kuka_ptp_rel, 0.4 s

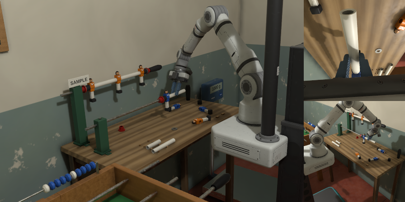R joints 17 40 94 28 59 -128, 608 -73 147, -3 43 -90, -100 -7 0, 19. Torso joints 526. Base. Camera -644 1293 692, 69 -65 -30, -70 -71 -5

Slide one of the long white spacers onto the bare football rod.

PTP_REL {A1 -5.98, A2 -2.07, A3 4.11, A4 2.52, A5 -3.86, A6 3.16}
GRIP(13.3)
